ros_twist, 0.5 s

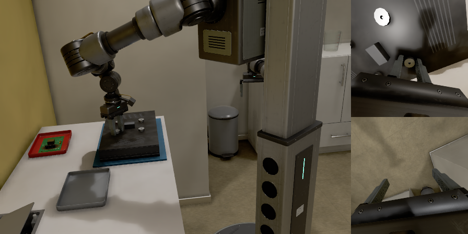R 425 -503 25, 0 0 -100, 74 68 0, 110. L 471 327 74, 0 0 -100, -25 97 0, 32. Base. Camera -702 972 645, 72 -59 -37, -65 -76 -6

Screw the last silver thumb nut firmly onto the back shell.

right_twist: {linear: {x: 0.000, y: 0.000, z: 0.000}, angular: {x: 0.00, y: 0.00, z: 0.00}}
right_gripper: {position: 0.110}
left_twist: {linear: {x: 0.000, y: 0.001, z: -0.001}, angular: {x: 0.00, y: 0.00, z: -1.86}}
left_gripper: {position: 0.020}
cmd_vel: {linear: {x: 0.000, y: 0.000}, angular: {z: 0.000}}
